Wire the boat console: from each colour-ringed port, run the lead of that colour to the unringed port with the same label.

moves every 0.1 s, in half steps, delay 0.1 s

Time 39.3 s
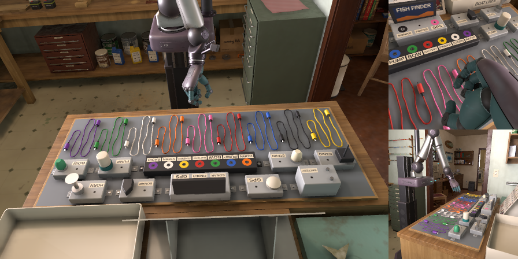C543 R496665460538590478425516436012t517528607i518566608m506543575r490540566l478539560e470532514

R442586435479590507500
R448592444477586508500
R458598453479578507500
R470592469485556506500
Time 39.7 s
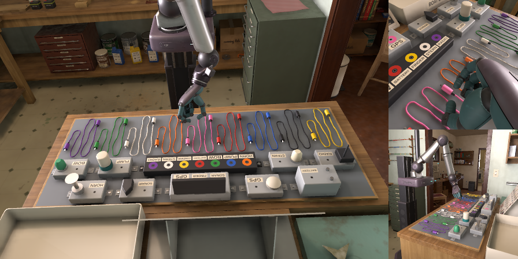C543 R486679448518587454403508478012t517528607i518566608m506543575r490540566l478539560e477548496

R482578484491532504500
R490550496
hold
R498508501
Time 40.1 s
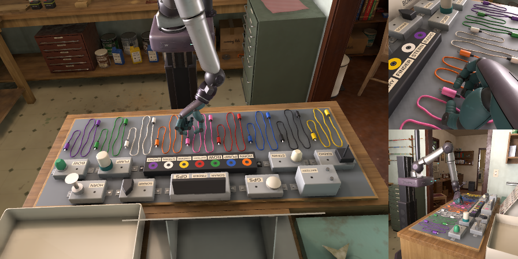C543 R483691445506585447400505496012t517528607i518566608m506543575r490540566l478539560e483563486

hold
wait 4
R497496503
hold
hold
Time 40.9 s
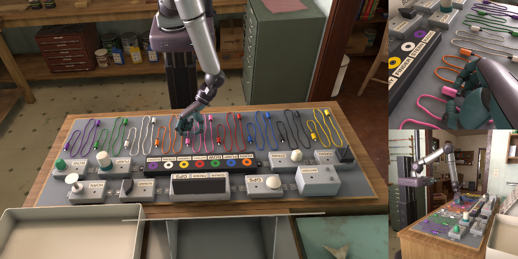C543 R483691445506585447400505496012t517528607i518566608m506543575r490540566l478539560e484564486

R497498503
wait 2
R496500502500502500500
R488508497500506500500
R478516490499508498500
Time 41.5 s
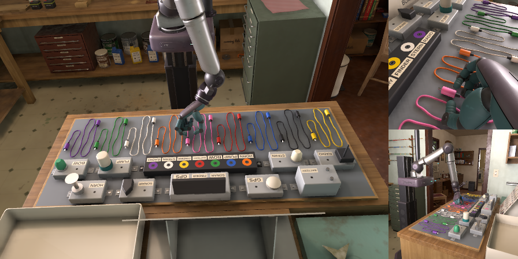C543 R483691445506585447400505496012t517528607i518566608m506543575r490540566l478539560e483564486

R476526490499508498500
R482532493
R488532498500504500500
R494528501
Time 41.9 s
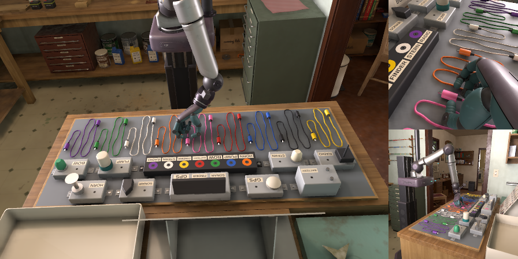C543 R480695443505585447400506500012t517528607i518566608m506543575r490540566l478539560e483567484

R496520502
hold
hold
Rt500505500i500496501
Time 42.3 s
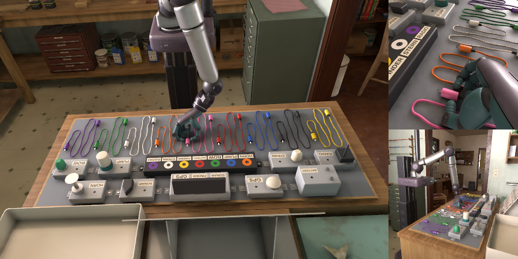C543 R479698443503585447400505502012t517528607i518566607m506543575r490540566l478539560e483570482

hold
Ri500495501
Ri500494500
Rt500501500i501494499
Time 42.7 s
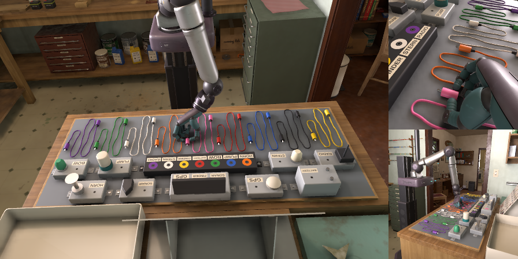C543 R479698443503585447400505502006t517532607i518564609m506543575r490540565l478539560e483570482

Rt500501500i501493499
Rt500499500i500498499
Rt501504497i501494496m500500498r500500499l501500499
Rt501510495i502489494m500500497r500500497l501500497
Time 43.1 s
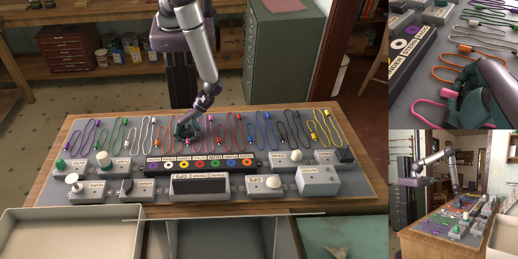C543 R479698443503585447400505502004t517532607i518559609m506543575r490540565l478539560e483570482

Rt502514493i503486492m500500497
Rm500500497r500500497l501500497
Rm500500497r500500497
Rm500500497l501500498
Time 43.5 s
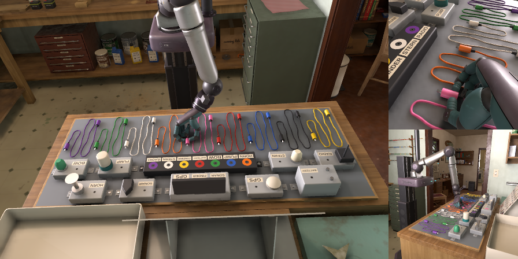C543 R479698443503585448400505502002t518533606i518558608m506543571r490540563l479539556e483570482

Rm500500497r500500497l500500498
Rm500500497l500500498
hold
Rm500500497r500500497l500501498
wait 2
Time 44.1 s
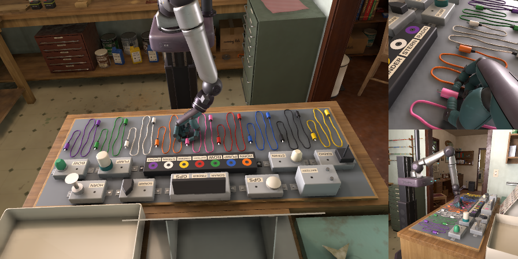C543 R479698443503585447400505501002t518534606i518558608m506543565r490541561l479540553e483570482

R499474498501498502500m500501498r500501497l500501498
R498446494506496508500
R496424484516484523500
R494420476530470539500m500501500r500501498l500501500
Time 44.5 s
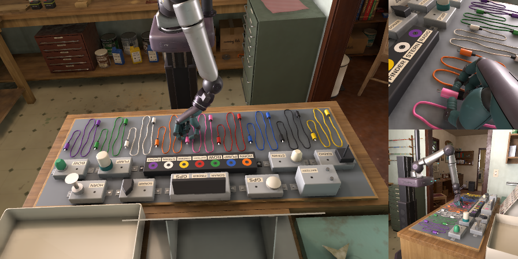C543 R479694442502586449400502500002t518534606i518558608m506544563r490542558l478541551e483568483

R497428467539458551500
R498438460543452556500
R498448455543446556500
R497454451545444555500
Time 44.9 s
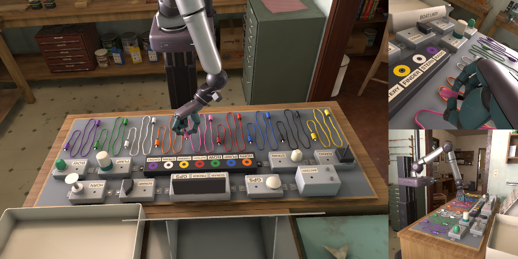C543 R478683438488593466405479476003t518534606i518558608m506545563r490543556l478542551e483561487

R496458450543440551500
R497462447543438549500
R498466444540434548500
R497468441539432546500
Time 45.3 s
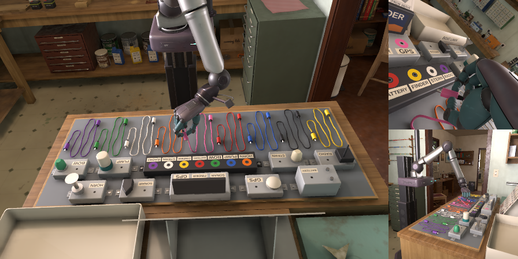C543 R477677430470594483427465441003t518534606i518558608m506545563r490543556l478542551e485560489

R498472438536428543500
R497474436533426542500
R496478434531424541500
R497480432528424540500
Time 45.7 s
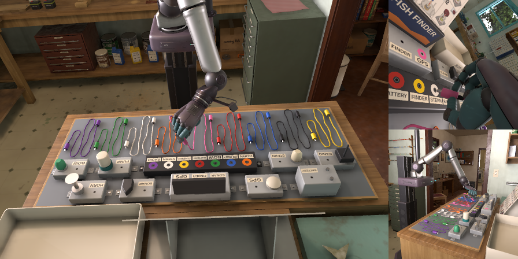C543 R476672420453587486465467412003t518534606i518558608m506545563r490543556l478542551e484558490

R496484430523422538500
R496488430520420537500
R495494428516418537500
R495498428510418539500
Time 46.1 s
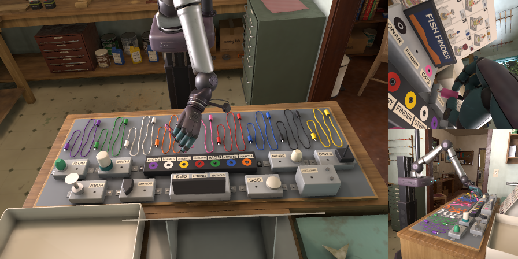C543 R476670408444579475512477403003t518534606i518558608m506545563r490543556l478542551e483557490

R496506430504418540500e450524475
R493514433499420539500e435534469
R495526437494422537500
R492534440490428537500
